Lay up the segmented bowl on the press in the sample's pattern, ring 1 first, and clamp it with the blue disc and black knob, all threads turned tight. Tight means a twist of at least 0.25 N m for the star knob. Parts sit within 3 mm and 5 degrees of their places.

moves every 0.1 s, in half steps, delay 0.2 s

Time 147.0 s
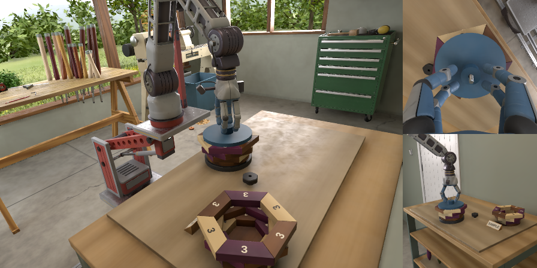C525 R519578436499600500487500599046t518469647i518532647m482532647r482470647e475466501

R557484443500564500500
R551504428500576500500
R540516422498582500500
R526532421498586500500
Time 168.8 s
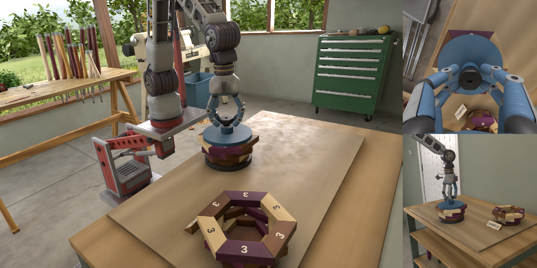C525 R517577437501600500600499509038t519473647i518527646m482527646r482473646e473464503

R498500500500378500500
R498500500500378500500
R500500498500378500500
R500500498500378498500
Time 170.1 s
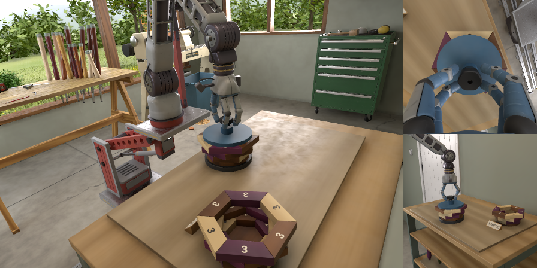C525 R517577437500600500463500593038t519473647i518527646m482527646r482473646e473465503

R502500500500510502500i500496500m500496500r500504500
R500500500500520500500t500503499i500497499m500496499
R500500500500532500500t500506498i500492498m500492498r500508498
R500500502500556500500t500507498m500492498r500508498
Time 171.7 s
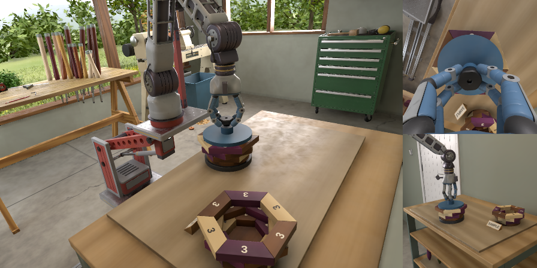C525 R518577437499600500595501468024t518480646i518520646m482521646r482479646e473465503

R502500500500622502500t500505498i500495499m500493498r500507498
R502500500500624500500t500504498i500496499m500494498r500506498
R502500500500624500500t500504499r500505498
R502500500498622500500r500506498
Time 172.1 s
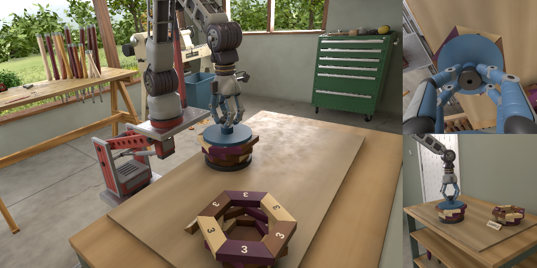C525 R518577437499600500536500407024t519480646i518520646m482521646r482479646e474465503

R502500500498622500500t500505498i500493498m500491497r500508497
R502500500500622500500
R502500498500622500500m500492498r500507498
R500500498500622502500t500505499m500490497
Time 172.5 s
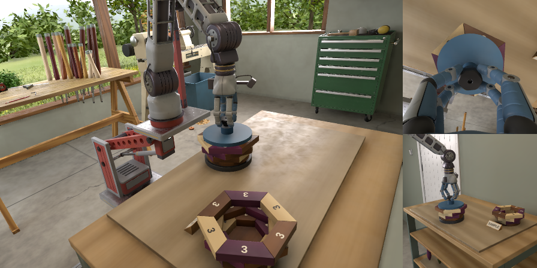C525 R518577437500600500452499413024t519481646i518521646m482522646r482479645e473465503

R500500500500622502500t500506498i500491497m500489496r500509497
R500500500500622500500t500507498i500490497m500488496r500510497
R500500500498622500500t500506498i500491497m500489497
R500500500498622500500r500509497
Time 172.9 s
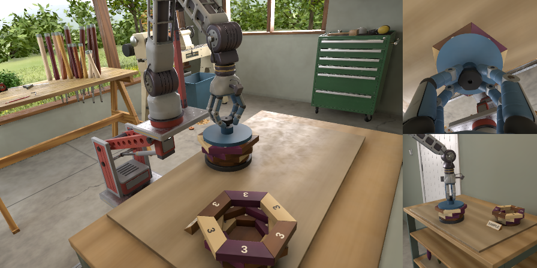C525 R518577437499600500402499481024t519481646i518521646m482521646r482479646e474465503

R500500500500622502500m500490497
R500500500500596500500t499505499i500492498r500508498
R500500500500550500500
Ri500493498m500491498
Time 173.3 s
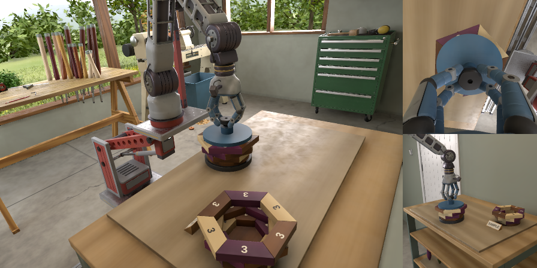C525 R518577437499600500421499561024t519481646i518520645m482521646r482479645e473465503

Rt500505498i500494498m500492498r500507498
R500500500500500500500t500504498i500495498m500493498r500506498
Rt500502499i500497499m500497499r500503499
R500500502500498500500t500500501i500499500m500499500r500501500
R500500502500494500500i500501500m500501500r500499500
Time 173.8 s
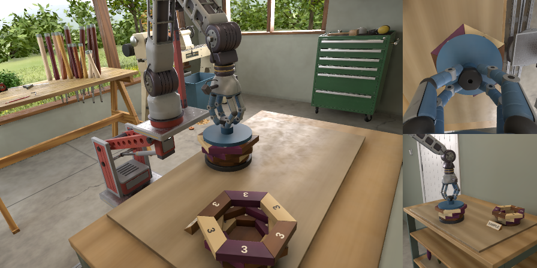C525 R518577437500600500429500571025t519480646i518521646m482521646r482479646e473465503

R500500500500492500500t500499500
R500500500500484500500i500501500m500501500r500499500
R500500500500472500500t500498500i500501500m500501500
R500500500500444500500t500495500i500504500m500505500r500496500
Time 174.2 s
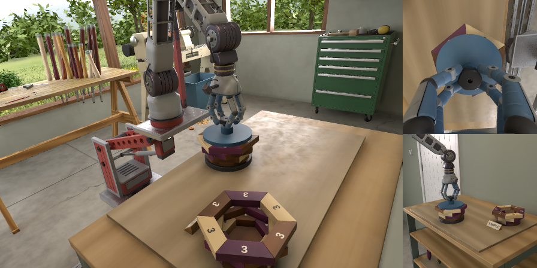C525 R517577437500600500425500566028t519479647i518522646m482523646r482477646e473465503

R502500500502410500500
R502500500502388500500t500496500m500503500
R500500500500380498500r500499500
R500500500500378498500
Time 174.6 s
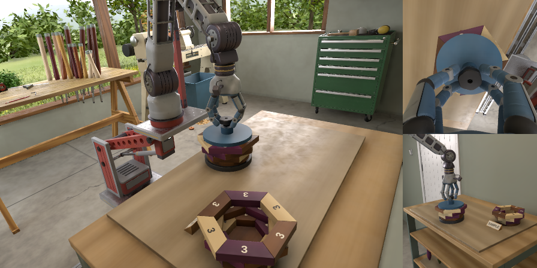C525 R518577437499600500401499515036t519474647i518526646m482527646r482473646e474465503

R500500500500378498500i500501501
R502500500502378500500
R500500500500376500500
R502502500500376498500
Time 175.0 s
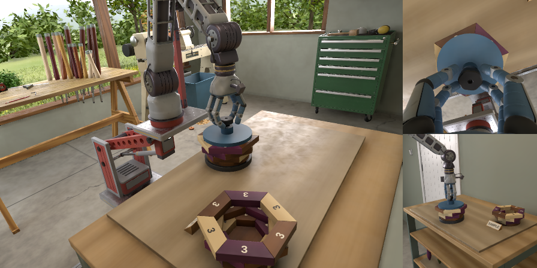C525 R518577437500600500425500434038t519473647i518527647m482527646r482473646e473465503

R500500502502378498500
R500500502502378500500
R500500500500378500500
R500500500500378498500
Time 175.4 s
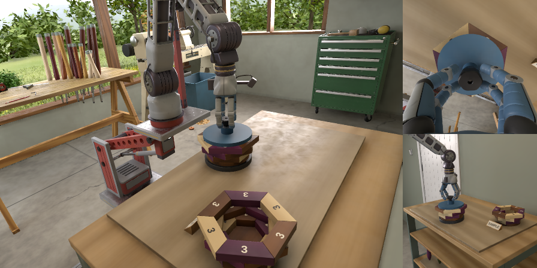C525 R518577437500600500503500400038t519473647i518527647m482527646r482473646e474465503

R498500500502378498500
R498500502502378498500
R500500500500378500500
R500500500500376500500
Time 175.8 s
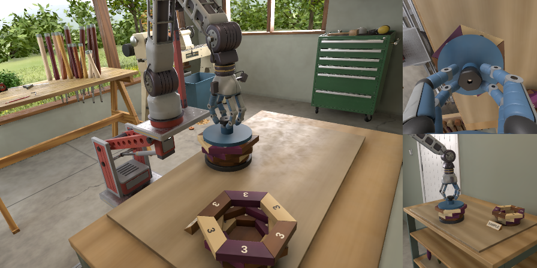C525 R518577437500600501578500438038t519473647i518527647m482527646r482473646e473465503

R500500500500376500500
R498500500500378498500
R498500500502378498500
R500500500502378500500
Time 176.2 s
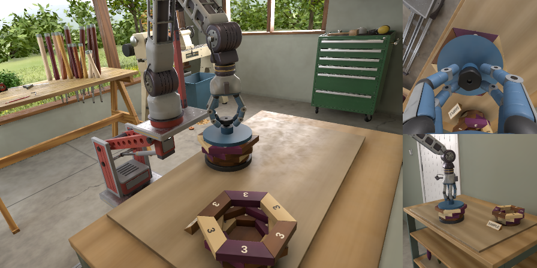C525 R518577437500600500598500521038t519473647i518527647m482527646r482473646e473465503

R500500500500378500500
R500500500500378498500
R498500500500378498500
R500500498500378500500
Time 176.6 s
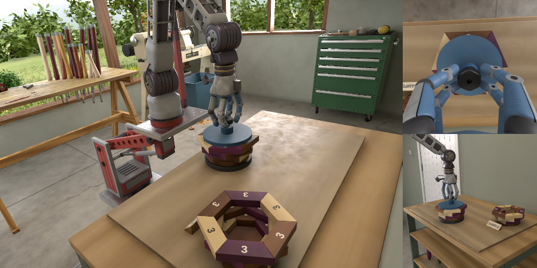C525 R517577437500600500547500588038t519473647i518527647m482527646r482473646e473465503

R500500498500376500500
R502500498502402500500
R500500500500450500500
hold
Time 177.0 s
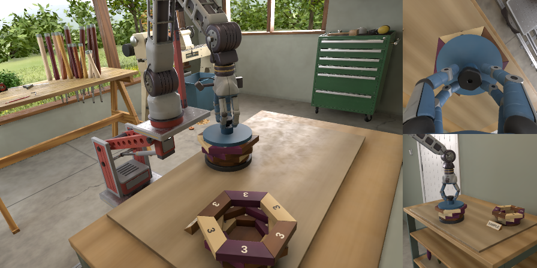C525 R517577437500600500468500595038t519473647i518527647m482527646r482473646e473465503

hold
hold
R498500500500502498500t500504500i500496500m500497500r500502500
R498500500502506498500t500505500i500495500m500496500r500504500
R498498500502510500500t500505500i500495500m500496500
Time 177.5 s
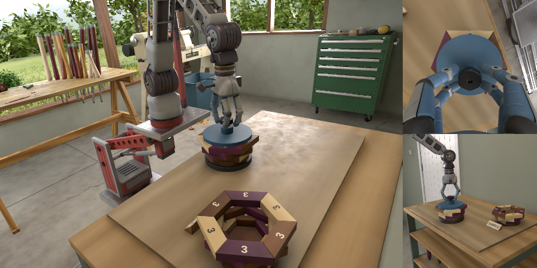C525 R518577437500600500462500593038t519473647i518527647m482527646r482473646e473465503

R500500500500514500500m500496500r500504500
R500500502500524500500t500503499i500495498m500496499
R500500502500540500500t500506498i500491497m500492498r500508498
R500500500500572502500i500493498m500493498r500507498
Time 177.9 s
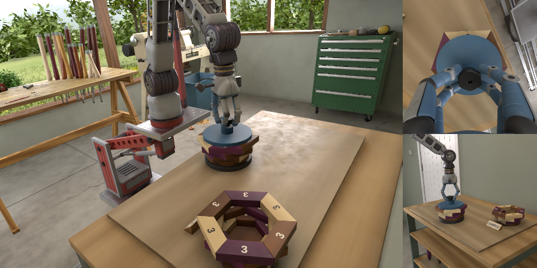C525 R517577437500600500470500595028t519478647i518522647m482523646r482477646e473465503

R500500500500602502500i500494498m500493498r500507498
R500500502500618502500
R500500502500622500500
R500500502500622500500m500493498r500507498
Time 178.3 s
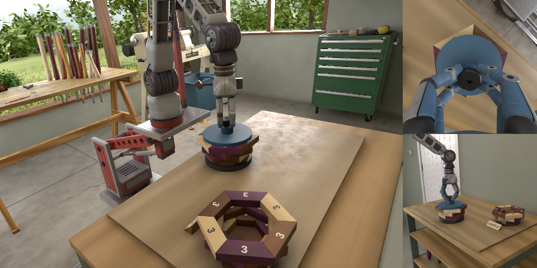C525 R517577437500600500526500597023t519480646i518519646m482521646r482478646e473465503

R500500502500622502500t499505498i500493498m500492497r500508497
R500500502500622502500
R500500500500622502500r500508498
R500498500500622502500t500506498i500492497m500490497r500509497
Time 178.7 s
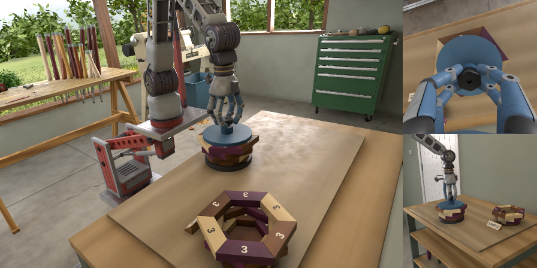C525 R518578437500600500591500542023t519480646i518519646m482521646r482478646e473465503

R500498502500622502500i500490497m500488497r500510497
R500500502500622500500t500507498r500511497
R500500500500622500500
R500500500500622500500t500506498m500489497r500510497
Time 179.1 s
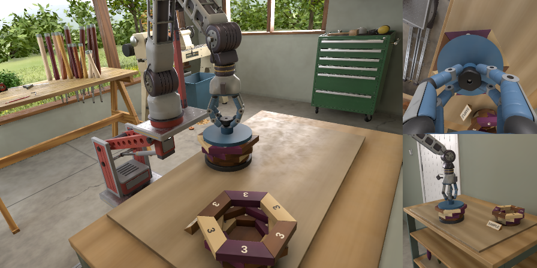C525 R518578437500600500591500458022t519481646i518519646m482521646r482479646e473465503

R500500500500622502500t500505498i500492497m500490497r500508497
R500500500502622502500t499504499i500493498m500492498r500507498
R500500500502622500500t499503499i500494498m500493498r500506498
R500500500500622500500
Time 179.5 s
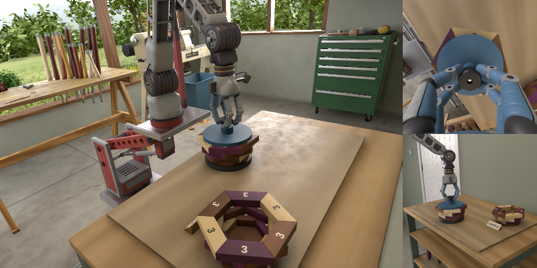C525 R518578437500600500527500404022t519481646i518519646m482521646r482479646e473465503

R500500500500622502500i500494499r500506498
R500500500500622502500t500503499
R500500500500622502500
R500500500500622500500
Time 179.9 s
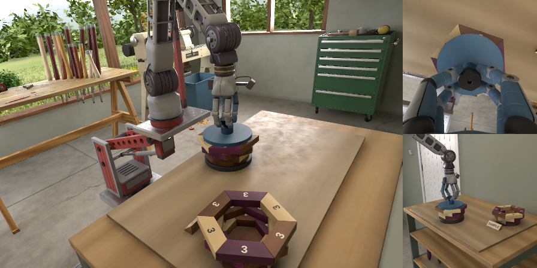C525 R518578437500600500444500417023t519480646i518519646m482522646r482479646e473465503

R500500500500622500500i500495498
R500500500500622500500m500493498r500505498
R500500500500622502500
R500500502500622502500r500506498
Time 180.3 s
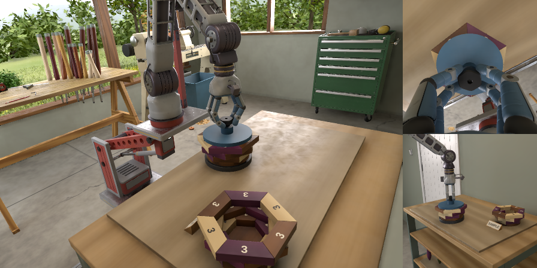C525 R518578437500600500401500490023t519480646i518519646m482522646r482479646e473465503

R500500502500614500500i500494499m500492498r500507498
R500500500500574500500t499504499i500493498m500491498r500508498
R500500500500530500500
Rt500503499i500495499m500493498r500506498
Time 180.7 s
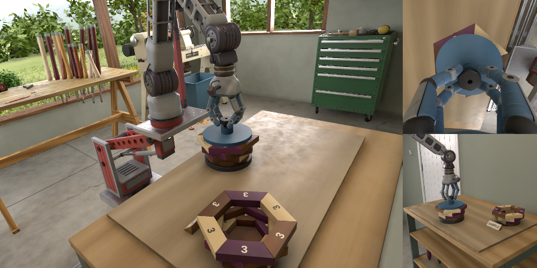C525 R517578437500600500425500566023t519480646i518519646m482521646r482478646e473465503

Rt500502499i500497499m500495498r500504498
Rt500501499i500498499m500497499r500503499
R500500500502498500500t500501500i500499500m500499500r500501500
R502500500502496500500t499500500i500499500m500500501r500500501
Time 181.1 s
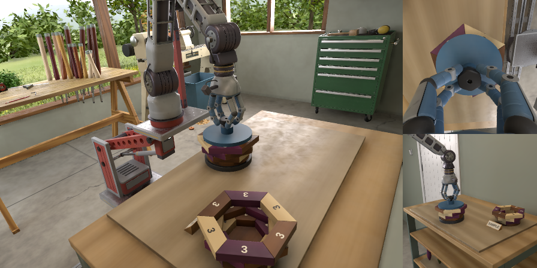C525 R517578437500600500428500570024t519480646i518520646m482522646r482478646e473465503

R502500500500494500500t500499500i500501500m500501500
R500500500500490500500r500499500
R500500500500478500500t500498500i500501499m500501499
R500500500500460500500t500497500i500503500m500503500r500497499
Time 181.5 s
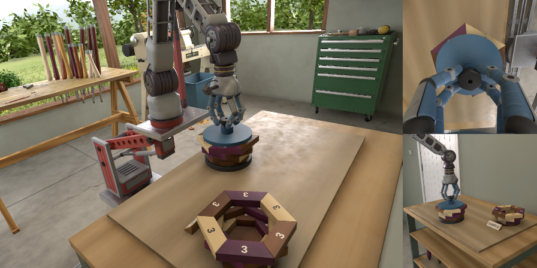C525 R517578437500600500425500566027t519479646i518521646m482523646r482477647e473465503

R502500500500428500500t499495500i500504500m500504500r500496499
R502500500500396498500t500497500m500503500r500497500
R502500500500380498500t500498500i500503500
R500500500500376498500
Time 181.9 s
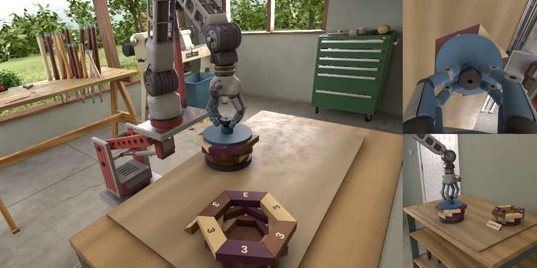C525 R518578437500600500403500524035t519474646i518525646m482526646r482474646e474465503

R500500500500376498500t500499501i500502501
R500500500500376498500
R500500500500376500500t500499500
R502500500500376500500m500501501
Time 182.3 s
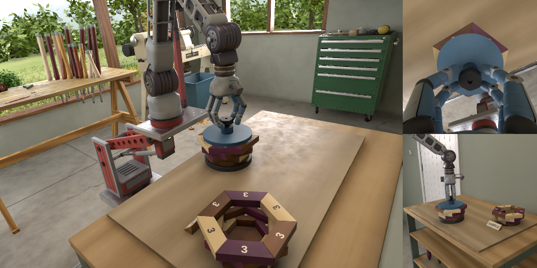C525 R518578437500600500420500440038t519473647i518527647m482527646r482473646e473465503

R502500502500376498500
R500500502502376498500
R500500502502376498500
R500500500500376498500
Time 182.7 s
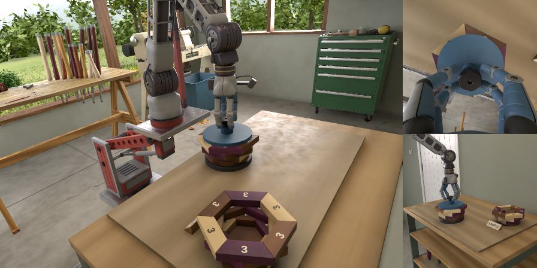C525 R518578437500600500496500400039t519472646i518528647m482528647r482473646e474465503

R498500500500376498500
R498500500500374500500
R500500500500374500500
R500500502500376498500
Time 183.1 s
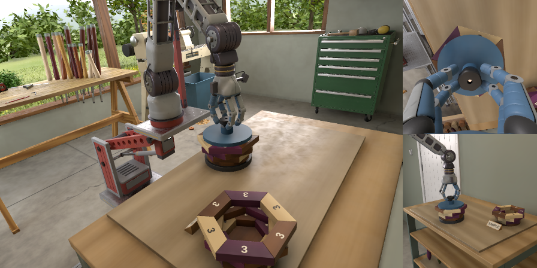C525 R518578437500600500575500434039t519472646i518528647m482528647r482473646e473465503

R498500500500376498500
R498500500500376498500
R500500500500376500500
R500500500500376500500
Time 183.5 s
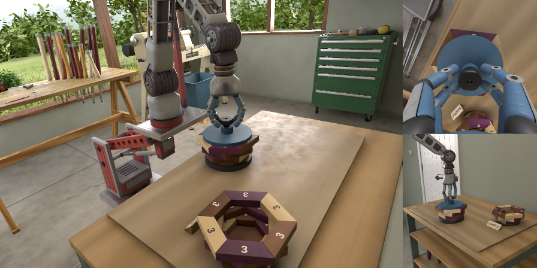C525 R518578437500600500599500517039t519472646i518528647m482528647r482473646e473465503

R500500500500376498500
R498500500502376498500
R498500498500376500500
R500500498500384500500
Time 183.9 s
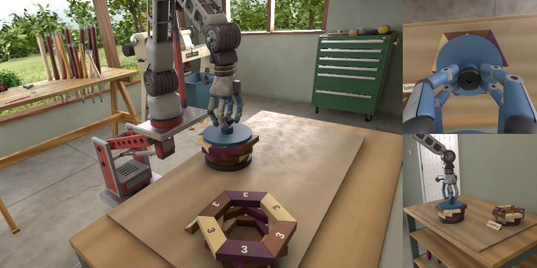C525 R517578437500600501549499587039t519472646i518528647m482528647r482473646e473465503

R500500500500424498500
hold
hold
R500500500500500502500
